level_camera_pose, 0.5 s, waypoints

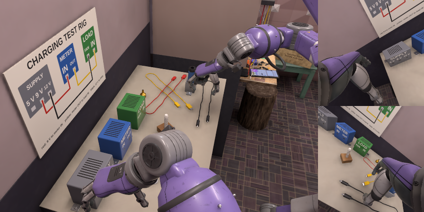R 170 616 840, 0 100 0, -96 0 27, 41, tips 15 7 121, 16 82 116, 6 44 75, -10 40 66. L -91 540 329, 0 100 1, 99 0 -12, 96, tips 15 12 123, 21 -106 124, 4 -106 125, -13 -107 122. Base. Camera 732, 0 64 77, 100 0 0
R543654460500600500404500527041t500500500i500500500m500500500r500500500 L477635332500600501599500488096t500500500i500500500m500500500r500500500 B500500500

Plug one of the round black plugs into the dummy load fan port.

R550671456500600500403500522013t502521485i502483492m500499501
